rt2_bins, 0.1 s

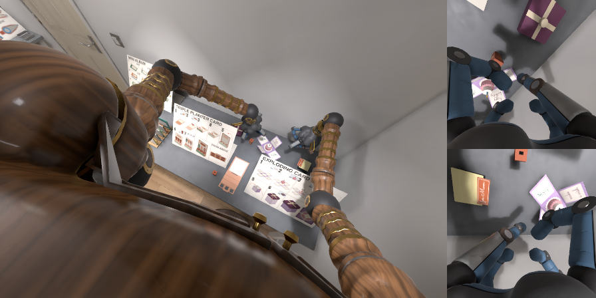R 740 -105 124, -5 22 -97, 54 83 16, 15, tips 0 0 179, 34 0 132, 0 34 132, -34 0 132. L 717 186 109, 33 -3 -95, 13 99 2, 15, tips 0 0 179, 34 0 132, 0 -35 132, -34 0 132. Camera 94 34 1026, 39 23 -89, 51 -86 0

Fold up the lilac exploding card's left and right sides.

0 123 130 126 127 132 128 236 128 128 128 128 128 128 128 128 128 128 128 128 130 126 127 126 130 122 235 128 128 128 128 128 128 128 128 128 128 128 128
